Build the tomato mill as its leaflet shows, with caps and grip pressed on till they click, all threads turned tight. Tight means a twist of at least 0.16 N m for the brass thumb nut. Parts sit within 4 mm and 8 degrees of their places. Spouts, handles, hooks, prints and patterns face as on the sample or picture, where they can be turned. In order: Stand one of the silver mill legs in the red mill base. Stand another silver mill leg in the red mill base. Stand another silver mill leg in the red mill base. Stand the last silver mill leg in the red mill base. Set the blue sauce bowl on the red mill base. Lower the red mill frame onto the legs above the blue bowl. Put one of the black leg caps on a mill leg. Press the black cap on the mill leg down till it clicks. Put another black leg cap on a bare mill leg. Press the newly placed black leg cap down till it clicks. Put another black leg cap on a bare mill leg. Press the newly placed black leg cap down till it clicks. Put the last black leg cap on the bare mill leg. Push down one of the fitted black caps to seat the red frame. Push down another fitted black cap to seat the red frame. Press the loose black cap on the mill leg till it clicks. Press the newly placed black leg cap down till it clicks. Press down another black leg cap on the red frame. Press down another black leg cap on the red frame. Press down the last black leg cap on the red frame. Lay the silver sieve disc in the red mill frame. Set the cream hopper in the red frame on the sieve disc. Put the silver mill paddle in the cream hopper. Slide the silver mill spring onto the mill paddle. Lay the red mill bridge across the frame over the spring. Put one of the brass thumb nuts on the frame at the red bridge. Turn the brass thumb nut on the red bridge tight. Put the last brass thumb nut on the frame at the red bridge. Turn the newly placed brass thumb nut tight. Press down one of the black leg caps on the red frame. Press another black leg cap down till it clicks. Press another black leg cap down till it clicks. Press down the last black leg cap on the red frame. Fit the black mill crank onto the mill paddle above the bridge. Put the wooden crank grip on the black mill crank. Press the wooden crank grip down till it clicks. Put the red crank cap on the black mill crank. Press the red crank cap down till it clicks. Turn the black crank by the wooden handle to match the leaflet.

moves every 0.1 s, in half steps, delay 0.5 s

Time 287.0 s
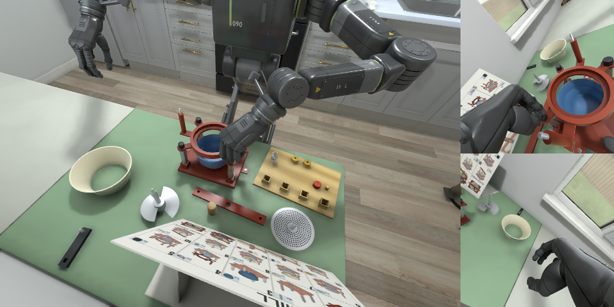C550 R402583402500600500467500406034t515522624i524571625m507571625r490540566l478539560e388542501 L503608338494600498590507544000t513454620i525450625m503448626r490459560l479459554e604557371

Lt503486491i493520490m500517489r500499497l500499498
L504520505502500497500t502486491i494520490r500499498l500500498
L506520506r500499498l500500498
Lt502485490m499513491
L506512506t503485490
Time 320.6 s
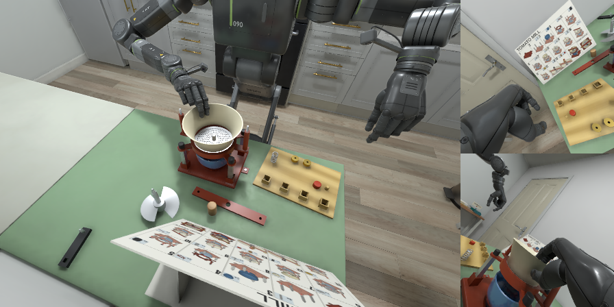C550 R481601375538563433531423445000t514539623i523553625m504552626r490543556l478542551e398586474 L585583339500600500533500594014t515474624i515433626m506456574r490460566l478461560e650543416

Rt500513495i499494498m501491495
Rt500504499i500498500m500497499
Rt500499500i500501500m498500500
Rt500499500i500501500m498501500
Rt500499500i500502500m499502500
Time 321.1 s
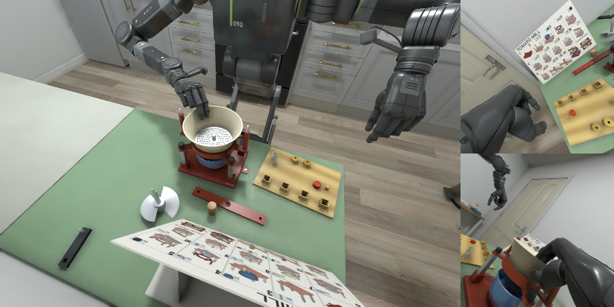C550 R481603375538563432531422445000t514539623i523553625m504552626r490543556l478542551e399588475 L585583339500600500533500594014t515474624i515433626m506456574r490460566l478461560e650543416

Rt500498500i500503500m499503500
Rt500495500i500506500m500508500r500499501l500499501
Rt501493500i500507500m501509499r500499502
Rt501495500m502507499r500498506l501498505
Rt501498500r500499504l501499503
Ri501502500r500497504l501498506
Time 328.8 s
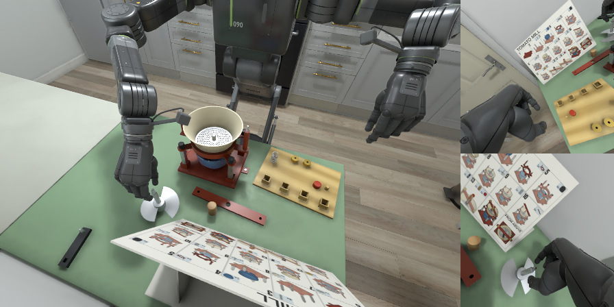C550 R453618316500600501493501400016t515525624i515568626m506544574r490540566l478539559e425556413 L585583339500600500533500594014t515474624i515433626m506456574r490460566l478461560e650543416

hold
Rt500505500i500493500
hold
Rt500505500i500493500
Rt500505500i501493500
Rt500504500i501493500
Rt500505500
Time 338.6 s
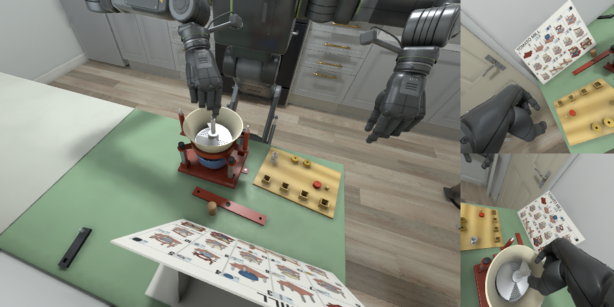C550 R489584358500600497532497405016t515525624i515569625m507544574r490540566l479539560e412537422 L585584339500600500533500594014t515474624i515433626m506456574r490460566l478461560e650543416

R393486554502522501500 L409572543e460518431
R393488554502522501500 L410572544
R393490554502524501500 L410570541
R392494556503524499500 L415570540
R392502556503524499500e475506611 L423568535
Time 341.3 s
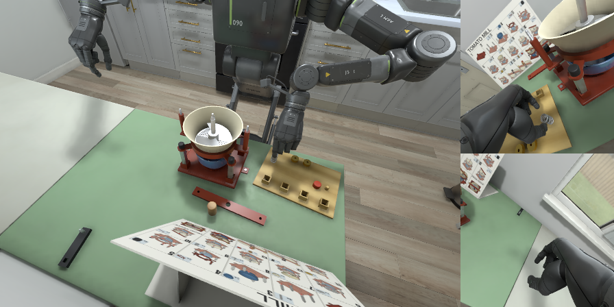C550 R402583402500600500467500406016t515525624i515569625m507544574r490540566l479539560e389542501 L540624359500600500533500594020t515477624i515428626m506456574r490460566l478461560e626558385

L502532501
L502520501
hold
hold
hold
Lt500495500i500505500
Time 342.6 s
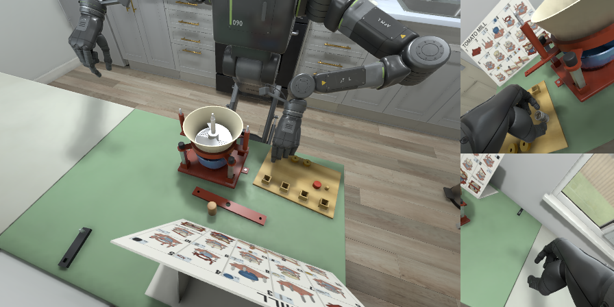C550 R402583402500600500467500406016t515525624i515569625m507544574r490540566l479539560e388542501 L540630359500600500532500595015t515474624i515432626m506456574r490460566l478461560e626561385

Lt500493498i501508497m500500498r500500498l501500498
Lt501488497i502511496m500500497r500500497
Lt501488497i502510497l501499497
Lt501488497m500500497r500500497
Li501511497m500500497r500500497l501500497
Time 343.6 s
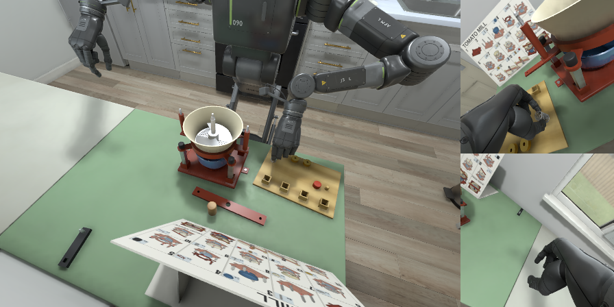C550 R402583402500600500467500406016t515525624i515569625m507544574r490540566l479539560e388542501 L540630359500600500532500595007t515470624i516439625m506456571r490460563l479460557e626561385

R501498498 L498450499
L496436500
L484420500m500499498r500499499l500499499
L472410500
L457400498e460462462
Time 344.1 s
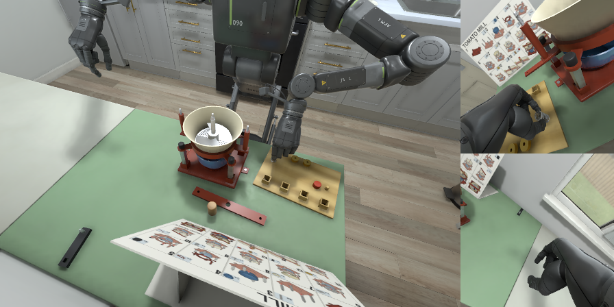C550 R402583402500600500467500406016t515525624i515569625m507544574r490540566l479539560e388542501 L540630360500600500532500595007t515470624i516439626m506456567r490460559l479460554e626561385

L450394498r499499499e451456457
L447394499e444456457
L447392499e444452462
L447394499e440450464
L446398500e436448466
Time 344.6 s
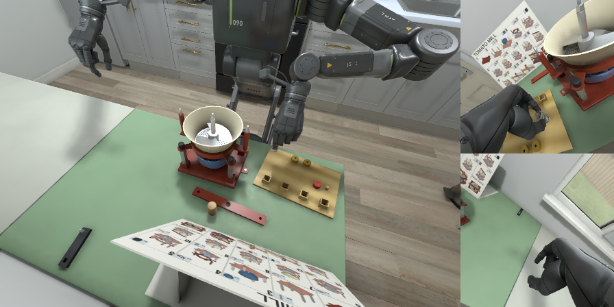C550 R402583402500600500467500406016t515525624i515569625m507544574r490540566l479539560e388542501 L538614359500600500532500595008t515470624i516439626m506455563r490459557l478459552e625556383

L436410499e422452467
L422426498e410460467
L403454498e393470468
L394482497e388486472
L392498498e389492480
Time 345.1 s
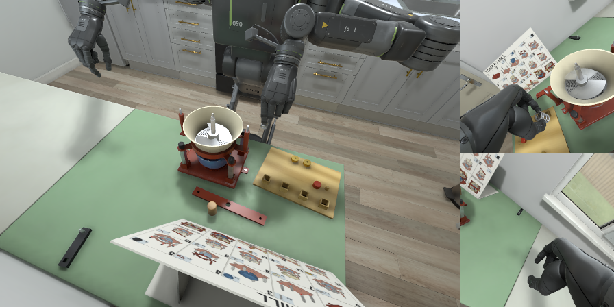C550 R402583402500600500467500406016t515525624i515569625m507544574r490540566l479539560e388543501 L525588359500600500532500595008t515470624i516439626m506455563r490458556l478458551e612545373

L403506498e402498488
L433516499e431506494
L465524500e464512497
L490518501
hold
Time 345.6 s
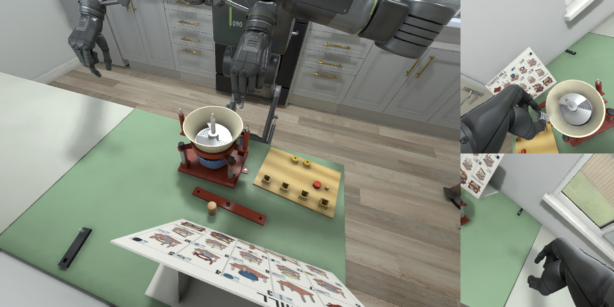C550 R402583402500600500467500406016t515525624i515569625m507544574r490540566l479539560e388543501 L504574359500600500532499595008t515470624i515439626m506455563r490458556l478458551e590536366

hold
hold
hold
hold
hold
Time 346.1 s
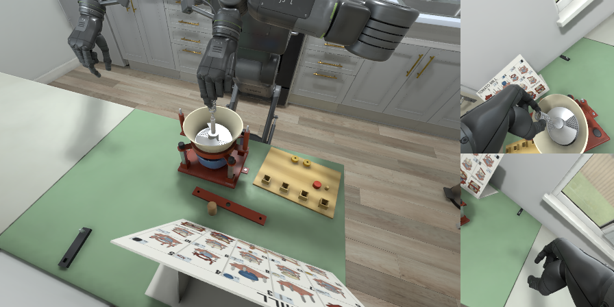C550 R402583402500600500467500406016t515525624i515569625m507544574r490540566l479539560e388543501 L489577358500600500532500595008t515470624i515439626m506455563r490458556l478458551e575537364

L504496500
hold
hold
hold
L502508501
L504516500499502502500
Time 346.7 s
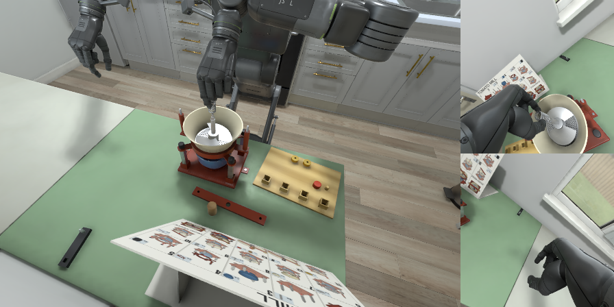C550 R402583402500600500467500406016t515525624i515569625m507544574r490540566l479539560e388543501 L489578358500600500532500595008t515470624i515439626m506455563r490458556l478458551e575537364

L504520500
L503516499499500502500
L502516501
L501516503
L502510501
hold
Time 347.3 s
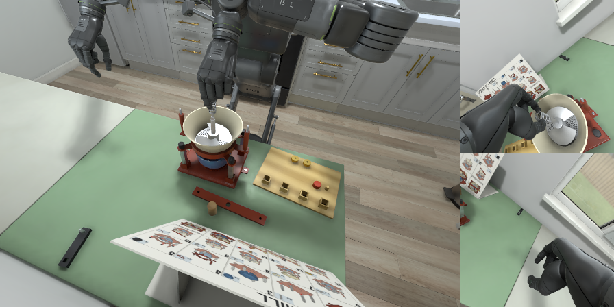C550 R402583402500600500467500406016t515525624i515569625m507544574r490540566l479539560e388543501 L490579358500600500532500595008t515470624i515439626m506455563r490458556l478458551e575538364

hold
hold
L503508502
L503518502
L503526502
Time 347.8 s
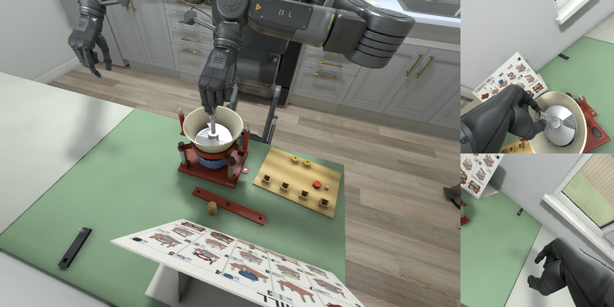C550 R402583402500600500467500406016t515525624i515569625m507544574r490540566l479539560e388543501 L490583358499600500532500595008t515470624i515439626m506455563r490458556l478458551e576541364

L502528501
L502530501
L502530501
L502528501
L502528501
L503526499e500508500
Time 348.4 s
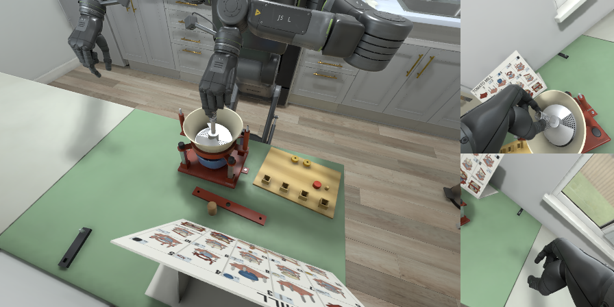C550 R402583402500600500467500406016t515525624i515569625m507544574r490540566l479539560e388543501 L490586358499600500532500595008t515470624i515439626m506455563r490458556l478458551e576542364

L503524499
L503514499
hold
hold
hold
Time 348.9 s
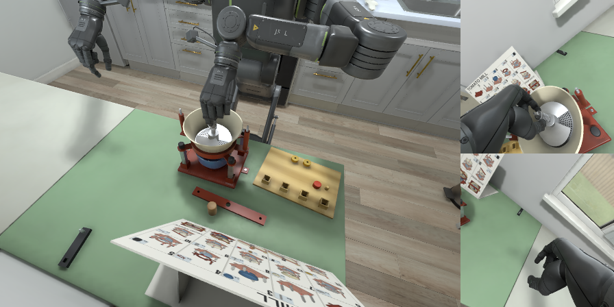C550 R402583402500600500467500406016t515525624i515569625m507544574r490540566l479539560e388543501 L490594358499600500532500595008t515470624i515439626m506455563r490458556l478458551e576547364

Lt500494498i501505498
Lt500499500i500501500
Lt500501500i500499500
Lt500502500i500499500
Lt500502500i500498500
Lt500503500i499497500
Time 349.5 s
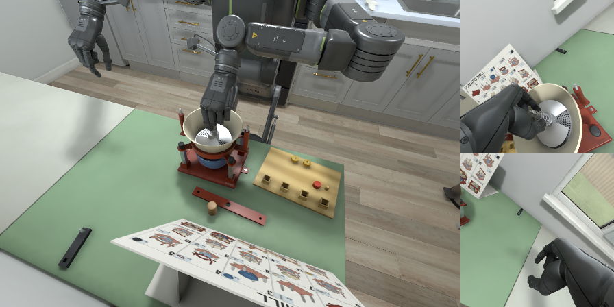C550 R402583402500600500467500406016t515525624i515569625m507544574r490540566l479539560e388543501 L490597358499600500532500595008t515470624i515439626m506455563r490458556l478458551e576548364

Lt500506500i499492500m500502503r500500503l500501502
Lt500505500m500501503r500501504l501503503
Lt500503500m500501508r500502507l501502505
Lm500499506l500501503
Lm500500506r500500504l500500502
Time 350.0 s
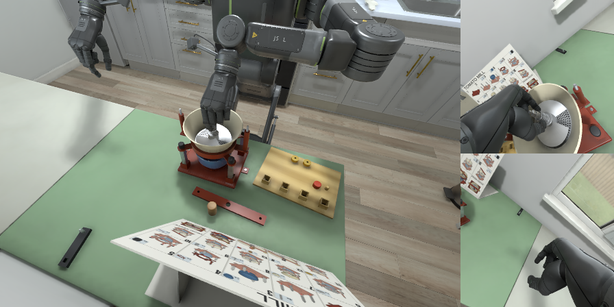C550 R402583402500600500467500406016t515525624i515569625m507544574r490540566l479539560e388543501 L490597358499600500532500595011t515472624i515437626m506455563r490458556l478458551e576548364

Lm500500505r500500502l500500502
L503492502m500499506r500500502
L503478502m500500504r500500502l501500502
L502460501r500500502l501500502
L502444501m500501499
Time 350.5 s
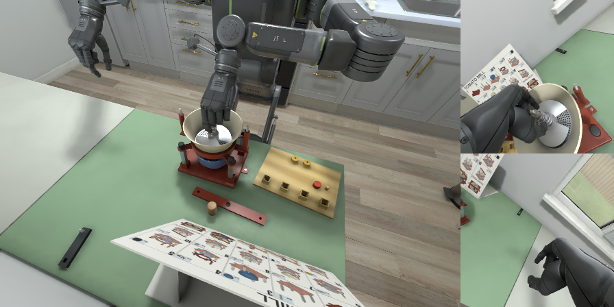C550 R402583402500600500467500406016t515525624i515569625m507544574r490540566l479539560e388543501 L490597358499600500532500595020t515477624i515429626m506456570r490460563l478461556e576548364

L502440501
L502446501
L503464499
hold
L502494501
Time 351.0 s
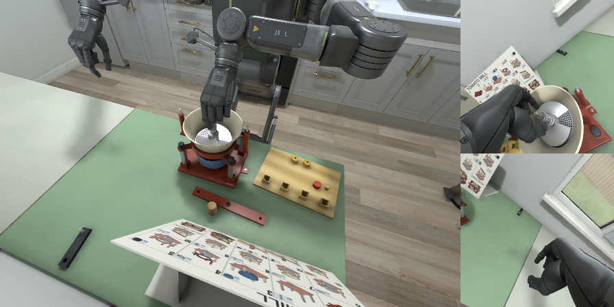C550 R402583402500600500467500406016t515525624i515569625m507544574r490540566l479539560e388543501 L490592358499600500532500595020t515477624i515429626m507456576r490460566l479461559e576546364

hold
L502498501
L504498500t500497500i500503500
L515498495500504500500t500496500i501506499m500500499r500500499
L526498488503510499500t500498500i500502500r501500500e534496502
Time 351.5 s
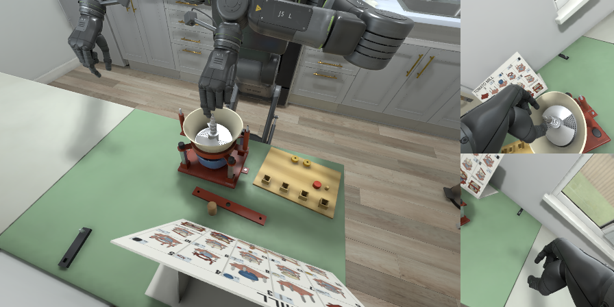C550 R402583402500600500467500406016t515525624i515569625m507544574r490540566l479539560e388543501 L490583358499600500533500595019t515477624i515429626m507457575r490460566l479461559e576541364

L543498472503520499500r501500500e562498505
L553498455504528498500r500500501e576502509
L555498435505534499500r499500500e581504513
L549500422507538497500e571508514
L540508419505538499500
R502500501 L533522426505538496500
L523540435505540496500
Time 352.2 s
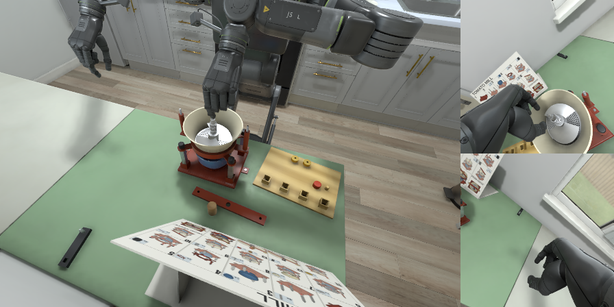C550 R402583402500600500467500406016t515525624i515569625m507544574r490540566l479539560e388543501 L493583356500600501538499592015t515474624i515432626m507457574r491460566l479461559e582541364

L518554443503540495500
L512572453503540495500
L508582460503540495500
L504588465503538495500
L502590466500538496500
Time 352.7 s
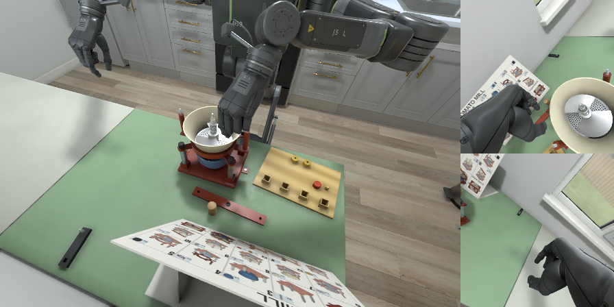C550 R402583402500600500467500406016t515525624i515569625m507544574r490540566l479539560e388543501 L504585339503600505564494577015t515475624i515432626m507457574r490460566l479461560e597543367

L502590466500538496500e464540497
L502590466500540496500e457538498
L504588470501538494500
L504584474500532496500
L503566483499522497500
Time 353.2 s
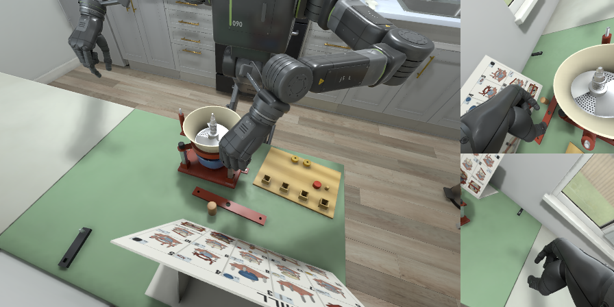C550 R402583402500600500467500406016t515525624i515569625m507544574r490540566l479539560e388543501 L507602327510599507585488552015t515475624i515432626m507457574r490460566l479461560e595552367

L503544490
L504522498498504499500
hold
hold
hold
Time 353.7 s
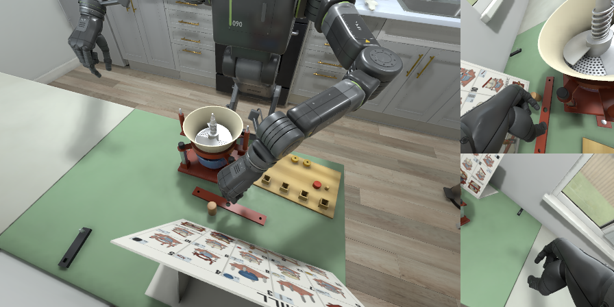C550 R402583402500600500467500406016t515525624i515569625m507544574r490540566l479539560e388543501 L507624319516599505596483524015t515475624i515432626m507457574r490460566l479461560e584562367

L502510501
L501522503
L503528502
L507522500
L520514494
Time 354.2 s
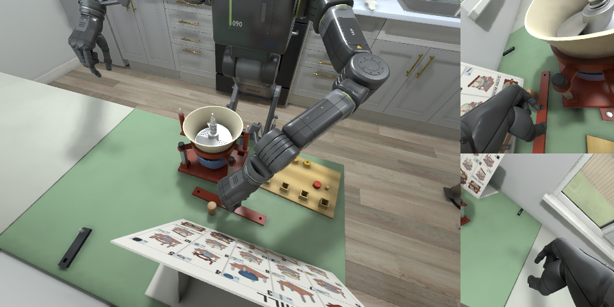C550 R402583402500600500467500406016t515525624i515569625m507544574r490540566l479539560e388543501 L507631318517598503597482519015t515475624i515432626m507457574r490460566l479461560e581566367

L533506487
L544500482
L546498481i500500499
L545498480
L545498480e517492499
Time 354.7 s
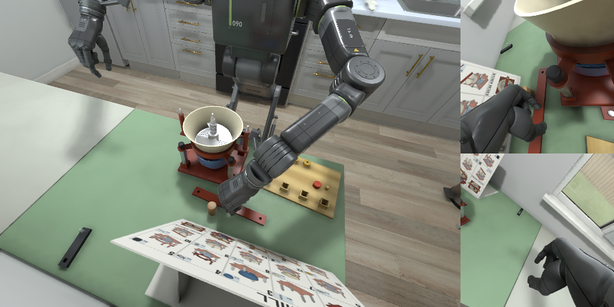C550 R402583402500600500467500406016t515525624i515569625m507544574r490540566l479539560e388543501 L508636318517598503597483519015t515475624i515432626m507457574r490460566l479461560e580568368

L544498482
L544498482i500501500
L545496480
L542496481
L534486486
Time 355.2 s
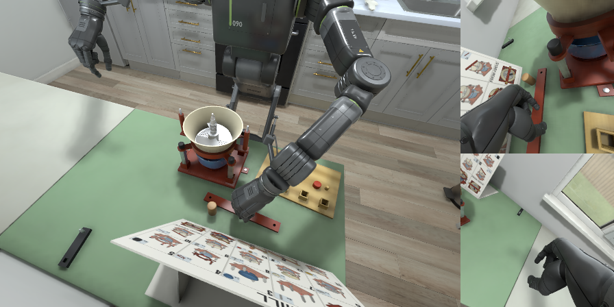C550 R402583402500600500467500405016t515525624i515569625m507544574r490540566l479539560e388543501 L517636314517598503597483519016t515475624i515431625m507457574r490460566l479461560e584569369

L527476490
L515466495
L505464499
L502474501
L502488501
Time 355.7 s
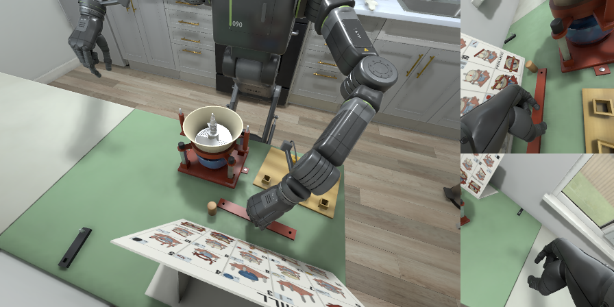C550 R402583402500600500467500406016t515525624i515569625m507544574r490540566l479539560e388543501 L527636309517598503597483519015t515475624i515432625m507457574r490460566l479461560e588568369

hold
hold
hold
Li500499500
Lt500504501i500494502
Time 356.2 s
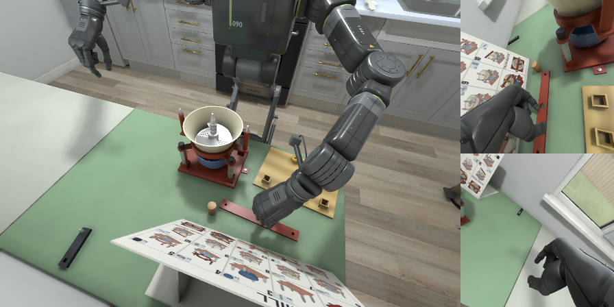C550 R402583402500600500467500406016t515525624i515569625m507544574r490540566l479539560e388543501 L529630308517598503597483519015t515475624i515432625m507457574r490460566l479461560e591565368

Lt499515502i499484502
Lt500526501i499471500
Lt500529499i500471498
Lt501521498i501479497
Lt500514497i501490498
Lt500507498
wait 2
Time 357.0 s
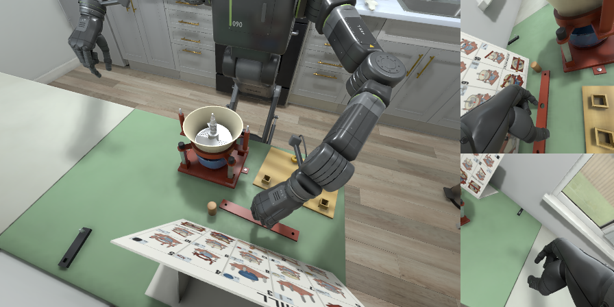C550 R402583402500600500467500406016t515525624i515569625m507544574r490540566l479539560e388543501 L529630308517598503597482519044t515493626i514410627m507457574r490460566l479461560e591565368

hold
L502498501500496500500t500499500i500501500
L500498500499490502500t500494501i500507501
L497498501498480503500t500489501i500511501
L495498501499472506500t500486500i500509499
L495498501498464508500t500487496i500505499
